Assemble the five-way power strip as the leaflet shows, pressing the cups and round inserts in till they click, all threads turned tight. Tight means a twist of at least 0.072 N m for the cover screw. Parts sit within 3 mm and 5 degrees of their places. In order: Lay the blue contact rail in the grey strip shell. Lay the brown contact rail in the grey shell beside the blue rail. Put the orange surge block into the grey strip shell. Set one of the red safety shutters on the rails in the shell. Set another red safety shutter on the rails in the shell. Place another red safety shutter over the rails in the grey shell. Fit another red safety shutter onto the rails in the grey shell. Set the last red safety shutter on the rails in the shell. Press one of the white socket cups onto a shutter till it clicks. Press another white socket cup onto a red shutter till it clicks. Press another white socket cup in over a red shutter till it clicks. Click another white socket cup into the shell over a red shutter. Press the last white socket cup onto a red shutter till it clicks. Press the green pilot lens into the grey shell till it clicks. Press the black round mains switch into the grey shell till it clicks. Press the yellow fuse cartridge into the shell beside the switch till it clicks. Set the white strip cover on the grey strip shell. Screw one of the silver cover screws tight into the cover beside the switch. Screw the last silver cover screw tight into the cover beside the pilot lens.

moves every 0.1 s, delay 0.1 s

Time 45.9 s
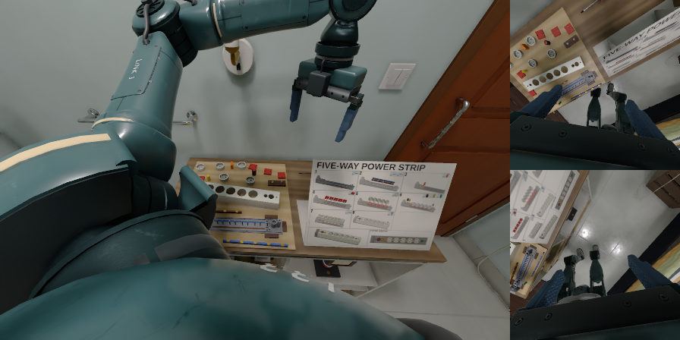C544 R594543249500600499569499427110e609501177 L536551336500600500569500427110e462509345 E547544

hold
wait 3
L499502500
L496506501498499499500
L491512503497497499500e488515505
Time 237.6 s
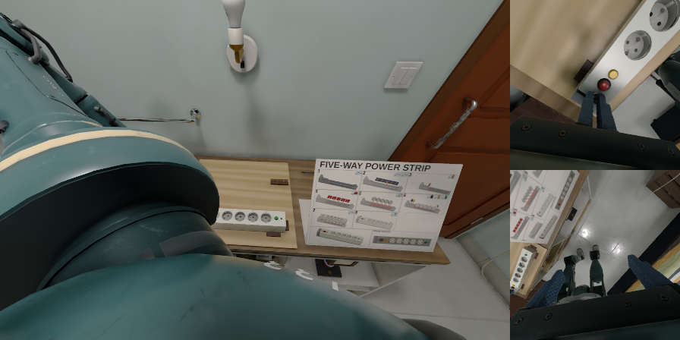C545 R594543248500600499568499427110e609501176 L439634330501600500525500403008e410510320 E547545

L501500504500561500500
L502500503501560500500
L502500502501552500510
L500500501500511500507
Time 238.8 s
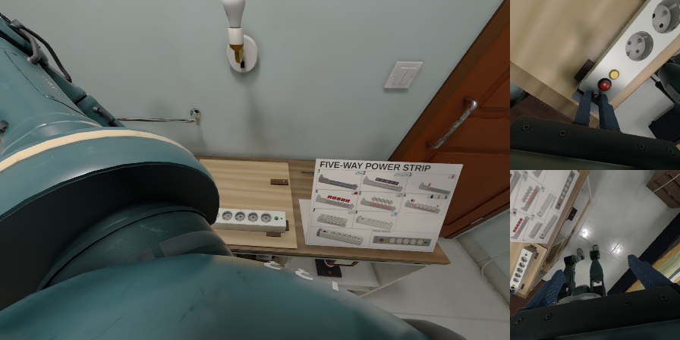C545 R594543248500600499568499427110e609501176 L439634330501600500549500413015e408511319 E547545

L499500502500534500500
L499500504500556501500
L500500504500560500500e512494511
L501500504500560500500e512495510
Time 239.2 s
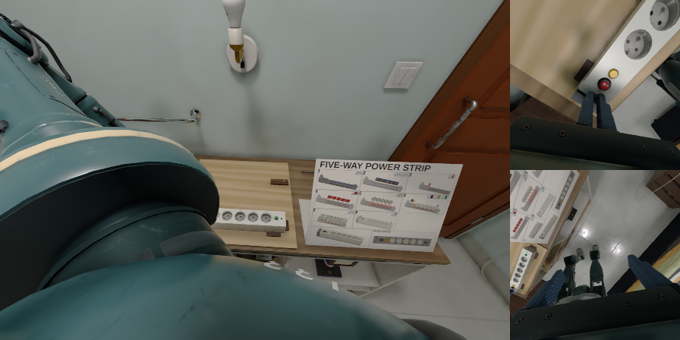C545 R594543248500600499568499427110e609501176 L439634330500600500525500403008e410510320 E547545

L502500504500561500500e514495511
L502500503500561500500
L503500502500552500510
L501500500500511500507
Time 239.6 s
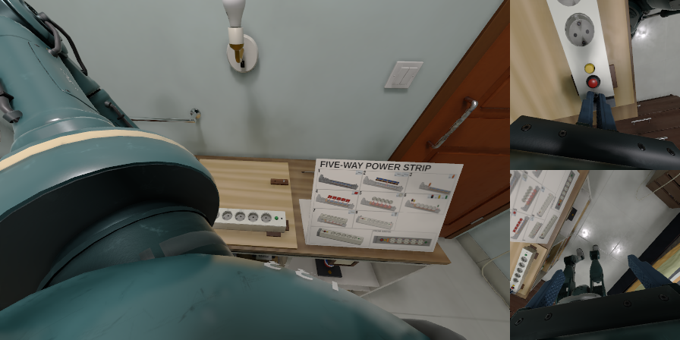C545 R594543248500600499568499427110e609501176 L439633332500600500440500420008e416507325 E547545

L499500498500466500500
L498500497500443500500
L498500497500439500500
L499500497500440500500
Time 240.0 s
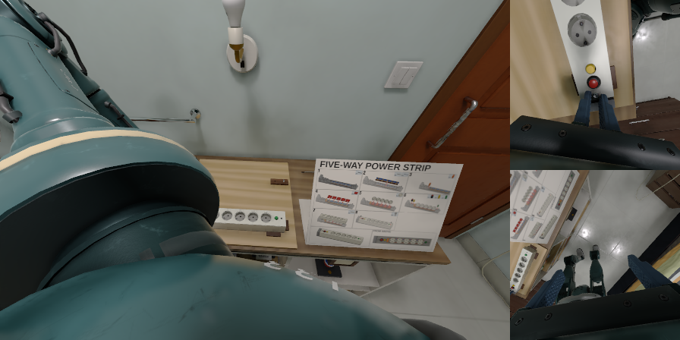C545 R594543249500600499568499427110e609501177 L439633331500600500463500407015e414508324 E547545

L500500497500440500500
L501500496500441500500
L501500497500448500485e487508489
L500500499500489500500
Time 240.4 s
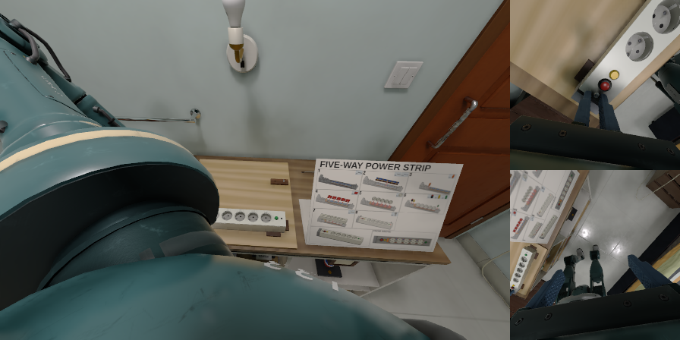C545 R594543248500600499568499427110e609501176 L439633330501600500549500413015e408510319 E547545

L499500502500534500500
L499501503500556500500
L499501504500560500500
L500501504500560500500
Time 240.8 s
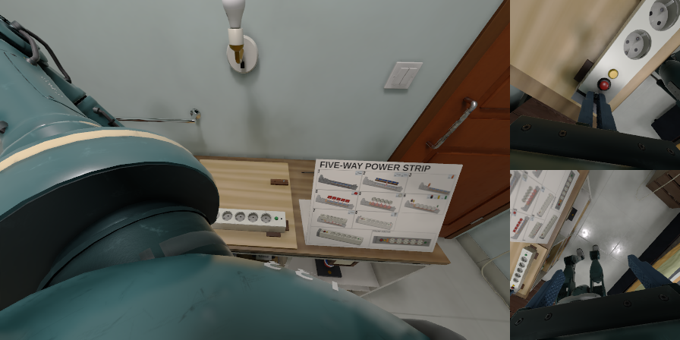C545 R594544248500600499568499427110e609501176 L439634330501600500514500401008e411509322 E547545

L501501503500560500500e513496511
L502501503500561500500
L502501502500552500510
R500500500 L501500500500511500507
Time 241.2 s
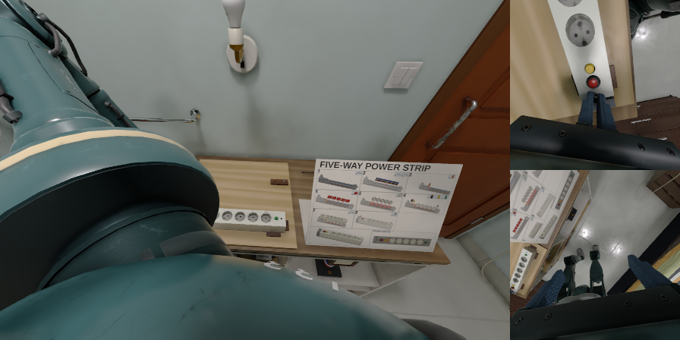C545 R594543248500600499568499427110e609501176 L439634332501600500441500419008e415507325 E547545

L499500499501467500500
L499500498501445500500
L499500497500440500500
L499500497499440500500
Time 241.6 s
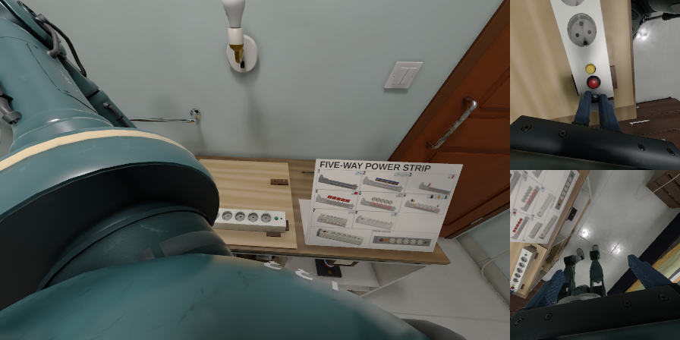C545 R594543248500600499568499427110e609501176 L439634331500600501463501407015e413508324 E547545

L500500496500440500500
L500500496500440500500
L501500497500448500485e488508489
L500500500500489500500
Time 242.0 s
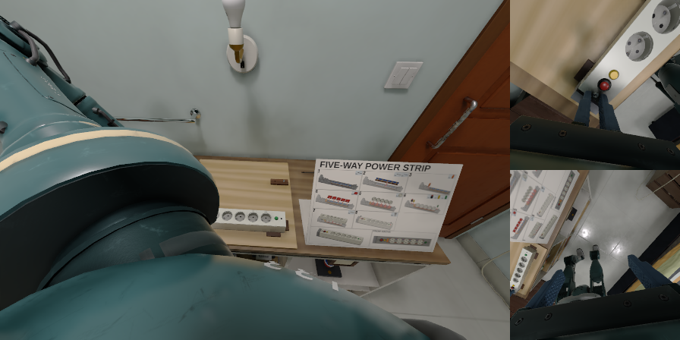C545 R594543248500600499568499427110e609501176 L439634330501600501549500413015e408511319 E547545

L500500502500533500500
L499500504500556500500
L500500504500560500500
L501500504500561500500e512495511
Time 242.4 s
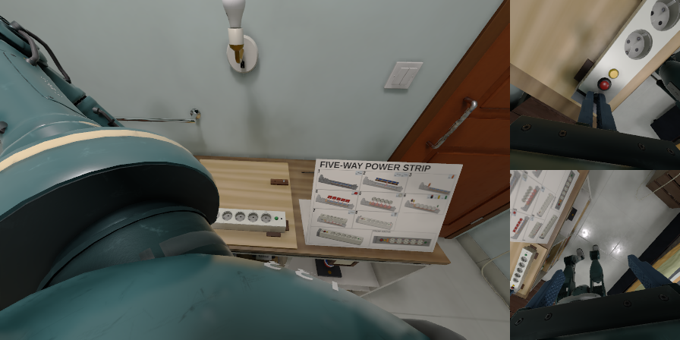C545 R594543248500600499568499427110e609501176 L439634330501600500526500403008e409510320 E547545

L502500503500560500500
L503500503500561500500
L503500502500557500500
L503500501500535499500
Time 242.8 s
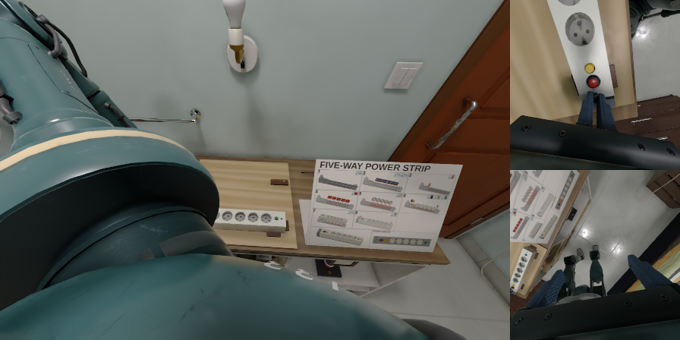C545 R594544248500600499568499427110e609501176 L439634332500600500440500420008e415508325 E547545

L502500500500513499500
L501500499500502500500
hold
hold
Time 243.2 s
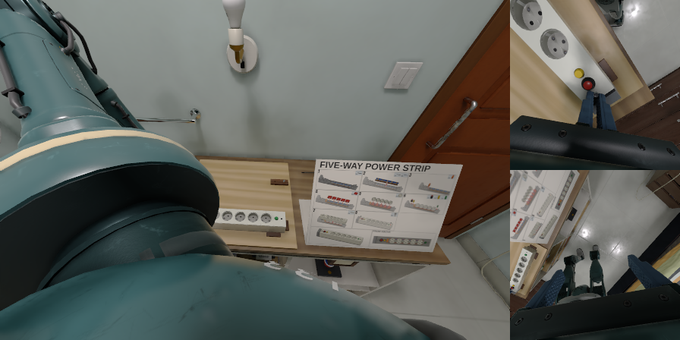C545 R594544248500600499568499427110e609501176 L440634332500600500418500442008e418507327 E547545

L500500498500475500510
L499500498500450500507
L498500497500439500500
L497500497500439500500
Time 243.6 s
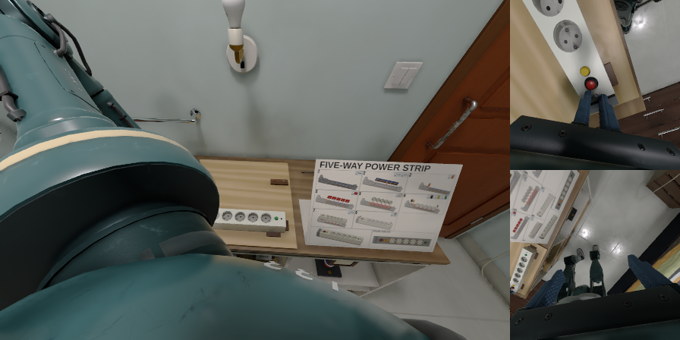C545 R594544248500600499568499427110e609501176 L439634332500600500443500418015e415508325 E547545

L499500497500440500500e484507486
L500500496500440500500
L501500496500440500500
L501500497500448500485
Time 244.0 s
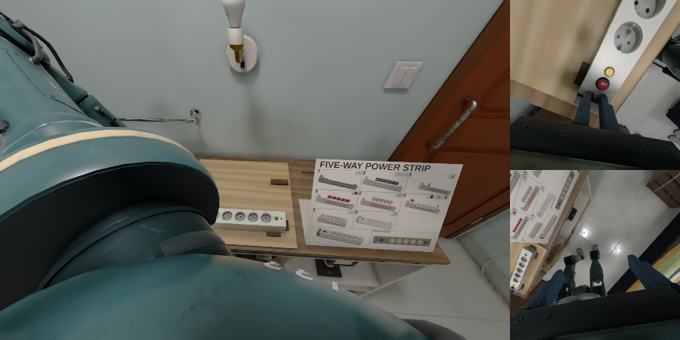C545 R594543248500600499568499427110e609501176 L439634330501600500528500404015e408511319 E547545

L500500500500489500500
L499500502500534500500
L499500504500556500500e510494509
L499500504500561500500e511494510
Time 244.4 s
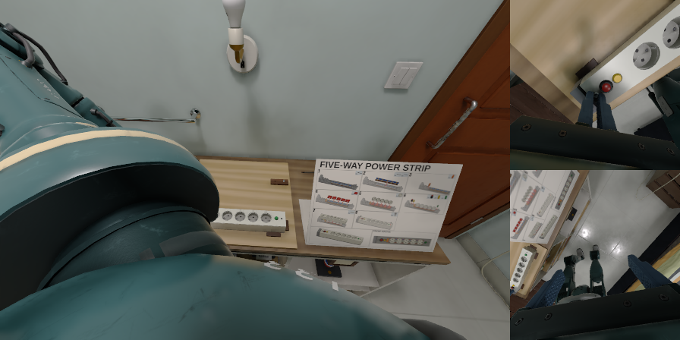C545 R594543248500600499568499427110e609501176 L439634330500600500536500407008e409510320 E547545

L500500504500560500500e513494511
L501500504500561500500e514494512
L502500503500560500500
L502500502500552500510
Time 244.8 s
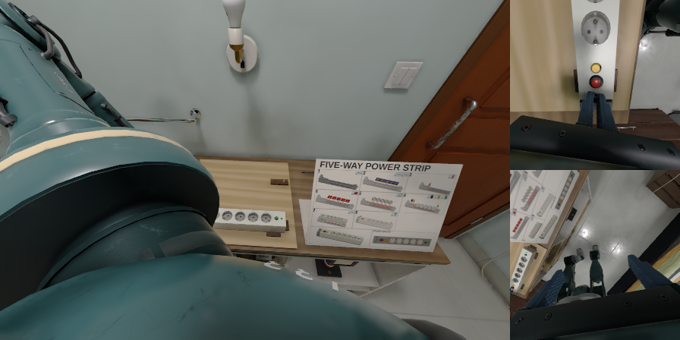C545 R594543248500600499568499427110e609501176 L439634331501600500460500408008e413508323 E547545

L501500500500511500507
L499500499500466500500
L498500497500444500500
L498500497500440500500
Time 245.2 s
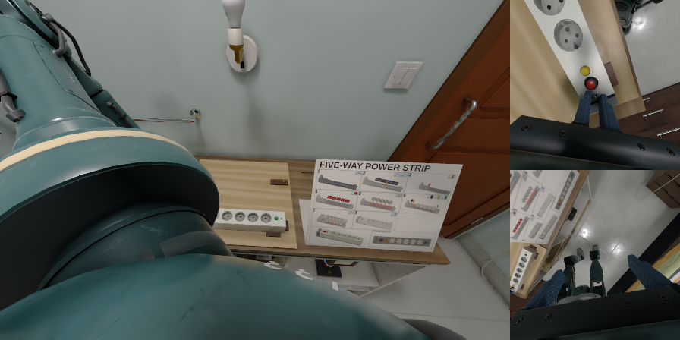C545 R594544248500600499568499427110e609501176 L439634332501600500443500418015e415508325 E547545

L499500496500440500500
L500500496500440500500
L501500497500440501500e485508487
L501500498500448500485
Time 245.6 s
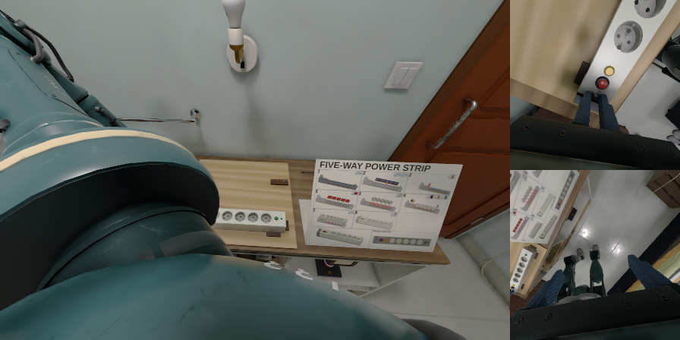C545 R594544248500600499568499427110e609501176 L439634330501600500529500404015e409510320 E547545

L501500499500489500500
L499500501500534500500
L498500503500556500500
L499500504500560500500e512494510
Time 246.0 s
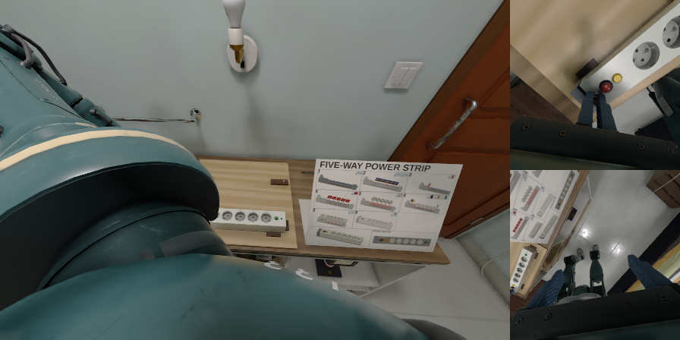C545 R594543248500600499568499427110e609501176 L439634330501600501546500411008e407511319 E547545

L500500504500560500500e512495510
L501500504500560500500
L502500503500561500500
L502500502500552500510
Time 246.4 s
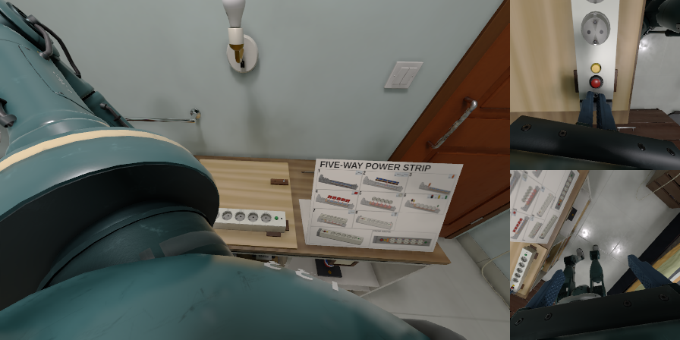C545 R594543248500600499568499427110e609501176 L439634331501600500450500414008e415508325 E547545

L500500500500510500507
L499500499501466500500
L499500497500444500500
L499500497500439500500
